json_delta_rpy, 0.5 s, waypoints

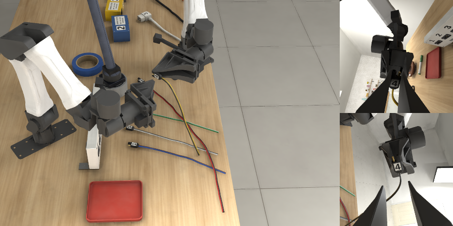R 270 -40 216, -3 100 -2, 7 2 100, 38. L 233 9 223, 23 -97 -1, -1 1 -100, 16. Camera 1048 -621 1055, -55 46 -70, 63 78 2

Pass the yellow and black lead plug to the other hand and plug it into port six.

{"right": {"position": {"x": -11.7, "y": 37.6, "z": 7.3}, "rotation": {"roll": 2.4, "pitch": -2.1, "yaw": 0.5}}, "left": {"rotation": {"roll": 0.1, "pitch": 0.1, "yaw": 0.1}, "grip": 0.08}}
